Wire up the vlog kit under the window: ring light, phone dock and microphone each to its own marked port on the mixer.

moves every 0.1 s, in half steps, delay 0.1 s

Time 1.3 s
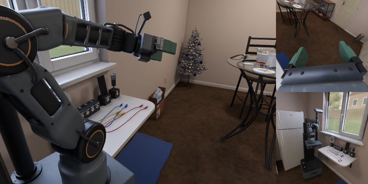C524 R529529401594526520530459414094e446508315

hold
B505500496
B516500486
B531499473
B543498462
R504502502 B551498456
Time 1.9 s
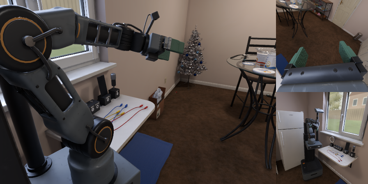C524 R536529403595526516526459413094e450508320

B555498455
B552498457
B544498463
B532499474
B517500488
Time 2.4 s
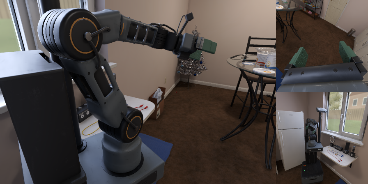C524 R568529407596527499511459410094e467508340

hold
B500500500
B501500498
B503500497
B504500496
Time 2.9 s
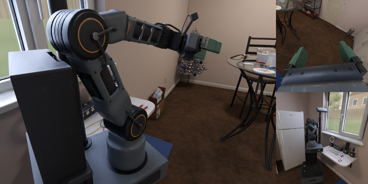C524 R571529408596527498509459409094e470508343

B504500495
B505500494
B506500494
R500500502 B507500494
B508500494
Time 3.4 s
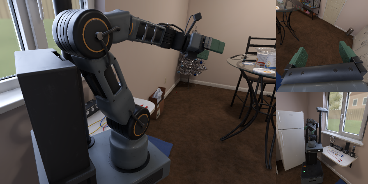C524 R574529407596527496508459409094e472508345

B508500493
B508500492
B509500492
B510500492
B510500492
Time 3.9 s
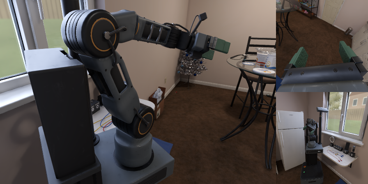C524 R580529408596527493505459409094e476508347

B510500491
B511500491
B511500491
B510500491
B510500491
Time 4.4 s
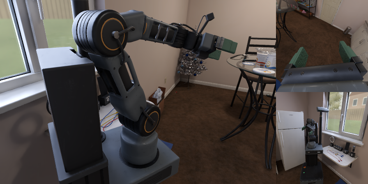C524 R585529408596527490502459409094e480508351

B511500491
B510500491
B510500492
B509500492
B509500492
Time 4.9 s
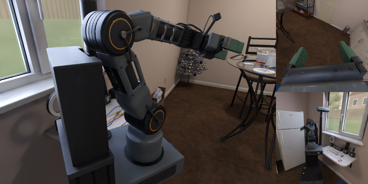C524 R592529407596526487499459409094e484508354

B508500493
B508500494
B507500494
B507500494
B506500495
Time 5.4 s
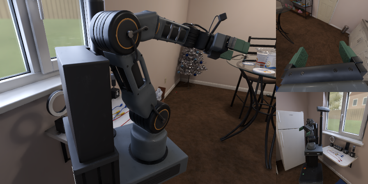C524 R596529407595527485497459409094e488508357

B505500496
B504500496
B503500497
B502500498
hold
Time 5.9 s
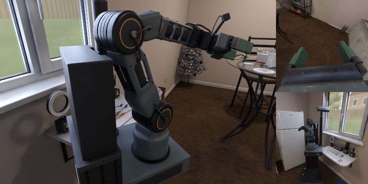C524 R599529406595527483495459409094e490508358

B501500500
hold
hold
hold
hold
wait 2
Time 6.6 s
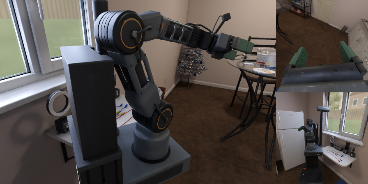C524 R600529406595527483495459409094e490508358

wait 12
R498502506502500502460
R499504514506498502460
R498508524512496503460
R494510534516494507500
R489514549523494511460
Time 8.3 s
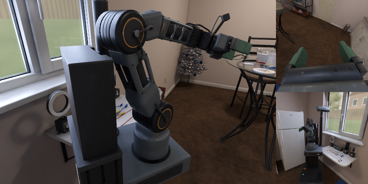C524 R599530409595529486497463407090e492508358

R484518559527492512460
R480520565529492514460
R476520568531492516462
R473522572531492520500
R467522570529494520500
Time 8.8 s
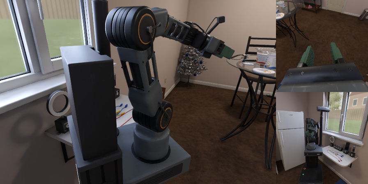C524 R594535426591542501506489401045e498506359

R463520571529494520500
R458520569530494522500
R454520569528494524500
R450520569526494524500
R444520570526496526500
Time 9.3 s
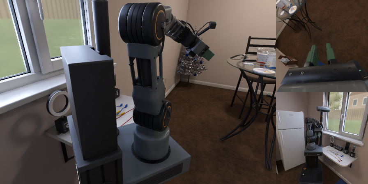C524 R584540446580556519511518402025e505504361

R440520568526496528500
R436518564524496528500
R432518561522498529500
R426518561520498531500
R422516559518498531500
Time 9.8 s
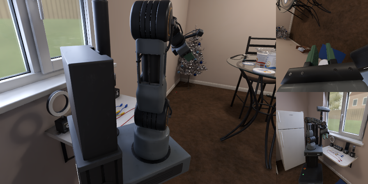C524 R567546464563568536505543410025e511502366

R417516554518500533500
R413516550516500535500
R411514548514500535500
R407512544512500535500
R400512541510500535500
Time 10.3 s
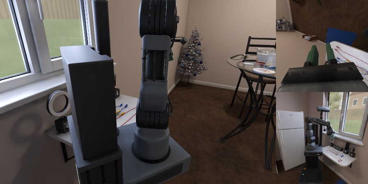C524 R544550479541578548489556418025e515501372

R398512535508502536500
R398512531504502536500
R395510525502502536500
R391510519502502536500
R389508515501504538500
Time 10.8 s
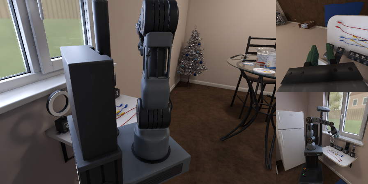C524 R516553489515584552468554422025e516500379

R394506509498504536500
R400506505496502532500
R416502502496502526500
R432502499495502522500
R456502497497500516500
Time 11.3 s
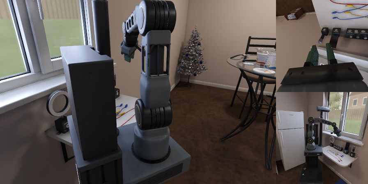C524 R490555491492586551452542423025e515500386

R474500498499500510500
R488500499
hold
R500500500
hold
hold
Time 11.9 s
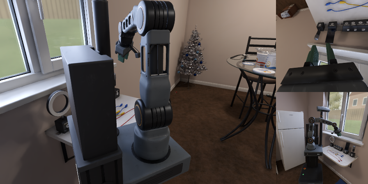C524 R480555491484585550447535423025e514501387

hold
R500504500
R500506500e500506500
R500506500e500510500
R502506500e500510500
R502506500e500506500
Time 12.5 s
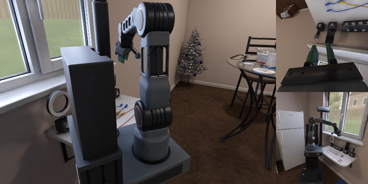C524 R480556491484585550447535423025e514502387

R500506500e500504500
Re500504500
hold
hold
hold
hold
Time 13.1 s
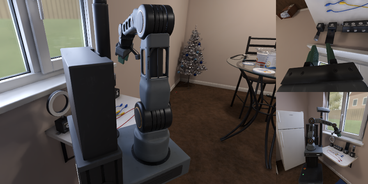C524 R481557491484585550447535423025e514503387

R500496500
R500484500e500484500
R500472498e500468500
R500470498e500464500
R500480500e500478502
hold
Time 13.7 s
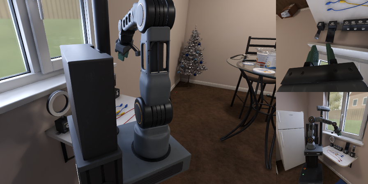C524 R480552491484585550447535423025e514498387

hold
R502500500
hold
hold
B500500501
B501500505
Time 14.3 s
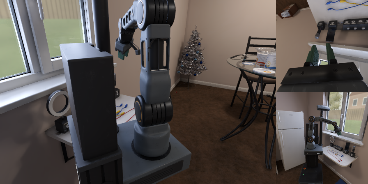C524 R481551491484585550447535423025e514497387

B503500511
B505500518
R500500500 B506500523
R498500500 B507500528
B509500534
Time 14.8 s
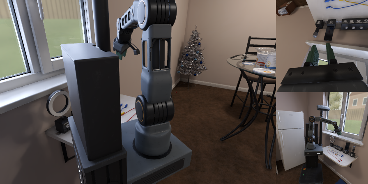C524 R477551491482585549451535420025e515497388

B510500540
B512500544
R500500498 B513501549
B514501554
R498500498 B515501558
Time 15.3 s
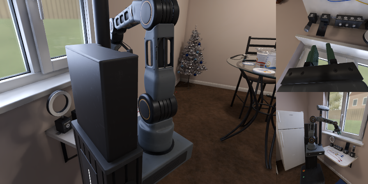C524 R465551489475585546462535414025e518497393

B517501562
B518501565
B518501569
B519501573
B520502577
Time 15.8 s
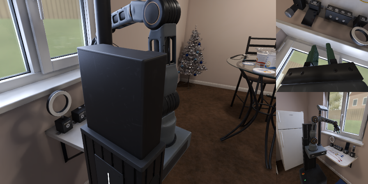C524 R445551481464585538486535407025e521497402

B521502578
B521502578
B521502580
B522502581
B522502582
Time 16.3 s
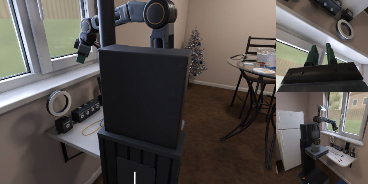C524 R425551465454585525515535408025e521497413

B522502583
B522502582
B522502582
B522502581
B521502579
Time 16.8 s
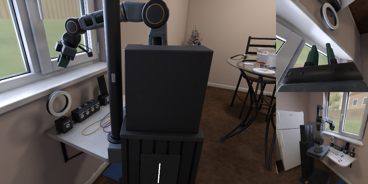C524 R410551443449585509544535417025e518497424

B521502578
B520502576
B519502573
B519502571
B518502567
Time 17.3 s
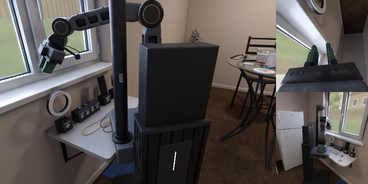C524 R404551419448585493567535434025e512497433

B517502564
B516502559
B515502557
B513501551
B512501546
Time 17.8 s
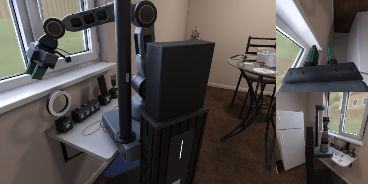C524 R404551399451585481581535452025e506497439

B511501542
B510501539
B508501533
R500498502 B507501527
B506501522
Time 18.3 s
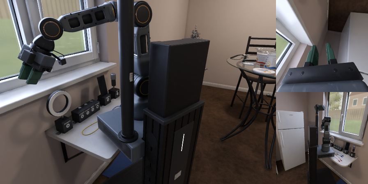C524 R406551386455585474587535466025e501497442

B504501516
R500500500 B502501509
B500501506
B493501510
R500500500 B482501524
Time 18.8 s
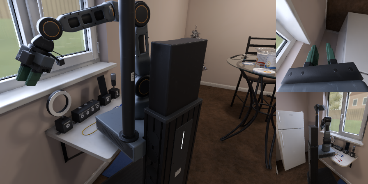C524 R408551383456585471589535470025e499497443

B470500543
R504500496 B460498562
R504500496 B453497571
B448496576
B445495578
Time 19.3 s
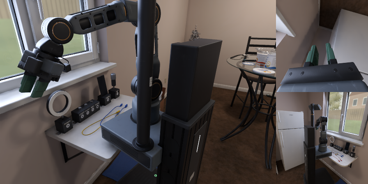C524 R428551356461585465592535483025e510497428

B446495576
B450496568
B458496557
B467497545
B478498529
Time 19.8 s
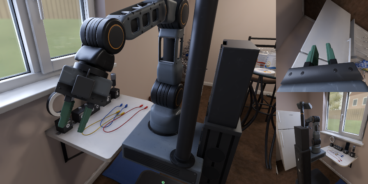C524 R469551320470585457593535505025e533497409

R496500502 B490498511
R494500504
hold
hold
hold
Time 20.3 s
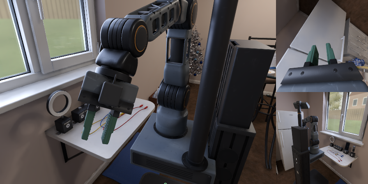C524 R482551312473585455593535512025e538497406

hold
hold
hold
R490500507500504500500 B500500500
R479500515500508500500
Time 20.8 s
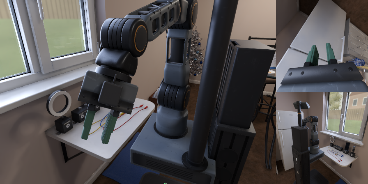C524 R482551312473585455593535512025e538497406

R464500528500512498500
R451500541500518498500
R436500556498526498500
R428498569498530498500
R425498579498532498500
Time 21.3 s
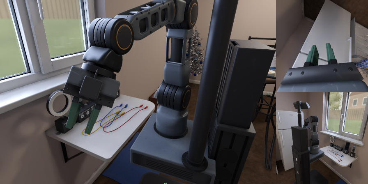C524 R471551322468585459594534497025e538497408

R429500583500532498500
R434502587500534498500
R438500588498534498500
R444500592498534500500
R448500598500534500500
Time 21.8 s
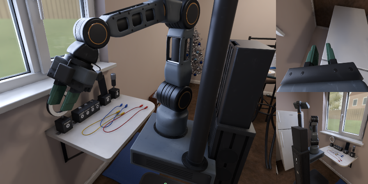C524 R452551345459586468589531468025e539497410

R452500599500534498500
R459500601498534498500
R465500605498534498500
R471500606498534498500
R477502606500534500500
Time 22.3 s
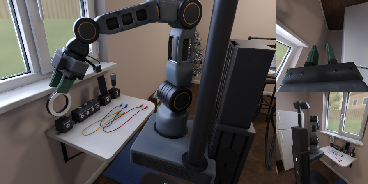C524 R440551372452586481575528440025e542496411

R483502607500536500500
R489500609498536500500
R493500609498534498500
R501500608498534498500
R507500610498536500500
